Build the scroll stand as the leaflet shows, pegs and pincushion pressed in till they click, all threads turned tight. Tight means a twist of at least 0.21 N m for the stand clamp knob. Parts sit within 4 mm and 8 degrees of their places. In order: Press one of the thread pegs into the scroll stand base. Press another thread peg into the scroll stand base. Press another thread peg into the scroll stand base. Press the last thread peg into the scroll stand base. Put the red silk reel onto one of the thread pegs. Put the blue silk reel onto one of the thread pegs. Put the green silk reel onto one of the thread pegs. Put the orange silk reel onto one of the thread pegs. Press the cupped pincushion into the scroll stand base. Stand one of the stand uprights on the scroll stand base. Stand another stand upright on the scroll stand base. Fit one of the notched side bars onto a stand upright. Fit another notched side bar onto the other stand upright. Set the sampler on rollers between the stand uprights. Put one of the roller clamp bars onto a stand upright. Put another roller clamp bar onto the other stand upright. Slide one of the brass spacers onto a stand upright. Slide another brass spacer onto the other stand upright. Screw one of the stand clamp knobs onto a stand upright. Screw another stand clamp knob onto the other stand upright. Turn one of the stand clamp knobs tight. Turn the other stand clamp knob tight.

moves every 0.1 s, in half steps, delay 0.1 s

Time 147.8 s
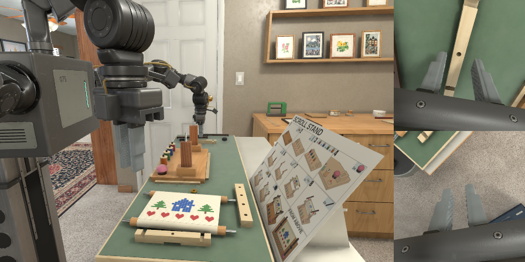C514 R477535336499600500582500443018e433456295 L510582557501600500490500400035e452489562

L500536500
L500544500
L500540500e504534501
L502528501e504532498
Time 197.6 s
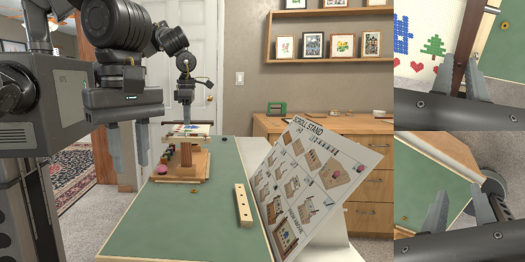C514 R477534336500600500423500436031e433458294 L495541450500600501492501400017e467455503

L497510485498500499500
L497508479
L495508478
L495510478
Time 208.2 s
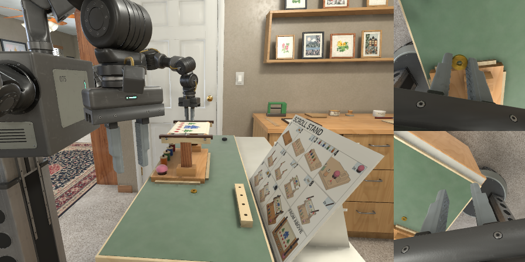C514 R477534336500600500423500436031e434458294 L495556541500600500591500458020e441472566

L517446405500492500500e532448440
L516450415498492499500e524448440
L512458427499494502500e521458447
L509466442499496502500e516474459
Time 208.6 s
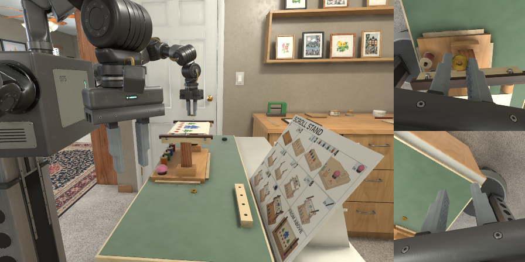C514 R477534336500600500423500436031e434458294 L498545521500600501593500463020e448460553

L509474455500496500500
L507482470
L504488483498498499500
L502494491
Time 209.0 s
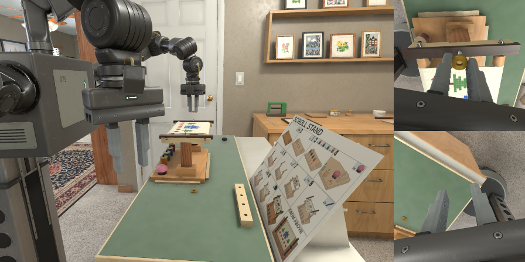C514 R477534336500600500423500436031e433458294 L500539511500600500594500466020e451456546

hold
hold
hold
hold
hold
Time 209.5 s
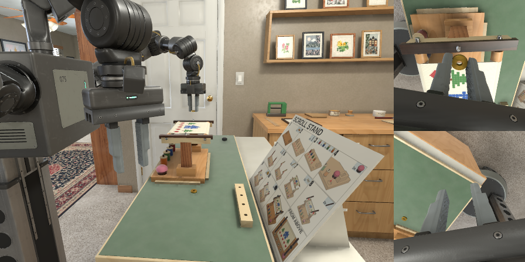C514 R477534336500600500423500436031e433458294 L500538510500600500594500466020e451456546

hold
L497512503
L497524503502500501500
L499530502
L500528500500500500500
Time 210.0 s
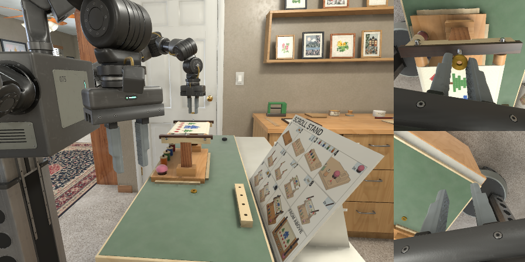C514 R477534336500600500423500436031e433458294 L500541511500600500594500466020e451457546

L500526500
L499520502
L499518502
L500514500
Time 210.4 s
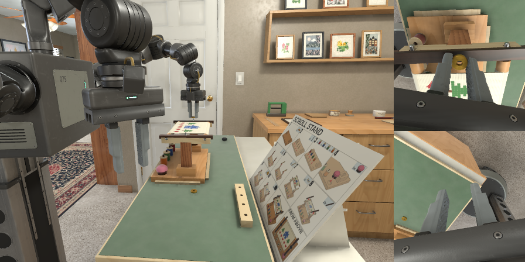C514 R477534336500600500423500436031e433458294 L500546511500600500594500466020e453460547

L500508500
hold
hold
hold
L500502500
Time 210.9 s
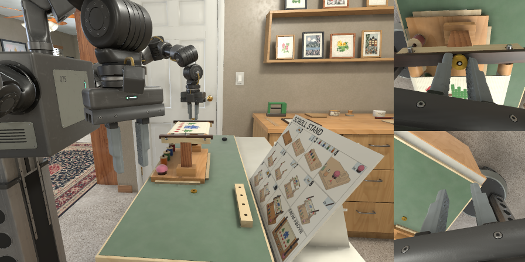C514 R477534336500600500423500436031e433458294 L500548511500600500594500466020e453461547

L500504500
L500506500
L500506500
hold
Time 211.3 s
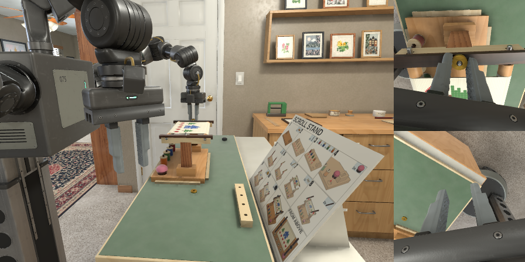C514 R477534336500600500423500436031e433458294 L500549511500600500594500466020e454462547

hold
hold
L500500500500500500512
hold
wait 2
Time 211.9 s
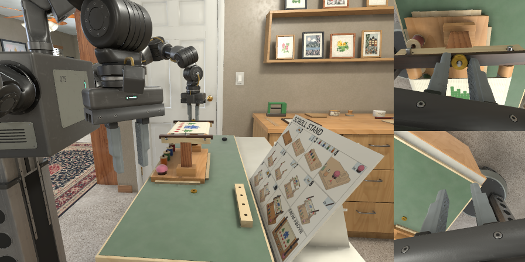C514 R477534336500600500423500436031e433458294 L500549511500600500594500466031e454462547

hold
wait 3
L500482500
L500464500
L498454499
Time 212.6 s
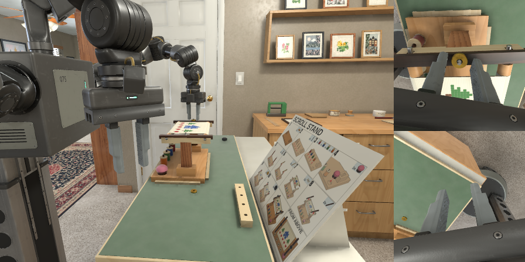C514 R477534336500600500423500436031e433458294 L500547511500600500594500466032e453462547

L497458500e488472493
L499474502
hold
hold
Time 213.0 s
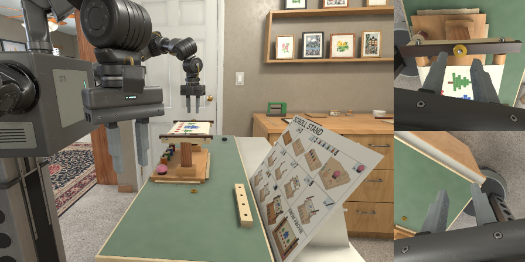C514 R477534336500600500423500436031e434458294 L500540511500600500594500466032e451457546

hold
hold
B500500499
B500500493
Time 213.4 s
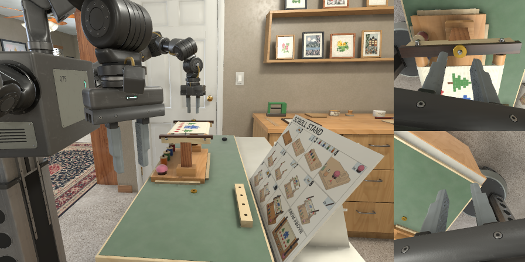C514 R477534336500600500423500436031e434458294 L500540511500600500594500466032e451457546

B500500481
L503500497 B500500466
R498500496 B500500452
B500500442
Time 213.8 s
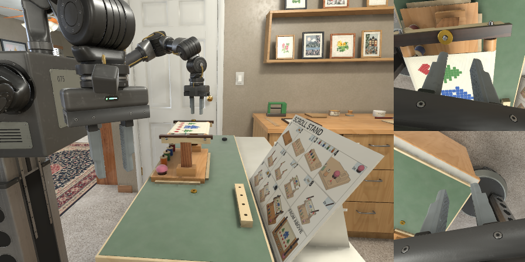C514 R470534329500600499419500442031e426458290 L506540502500600500592500460032e457457542

R497502495 L498498496 B500500434
B500500428
L498500499 B500500425
B499500426
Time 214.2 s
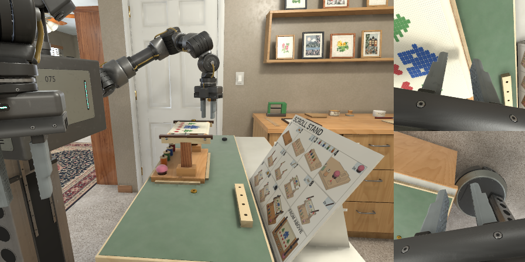C514 R447535311500600500409500460031e398458282 L517540472500600500582500442032e477457523

B499500429
R499498502 B500500433
B500500442
B499500455
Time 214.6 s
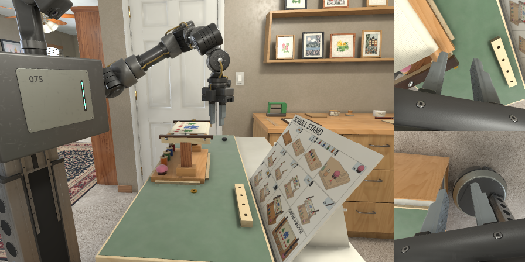C514 R421534298500600500402500479031e366458280 L522540441500600500568500426032e495457498

L502500504 B499500468
R502498504 B500500480
L501500506
R504500501
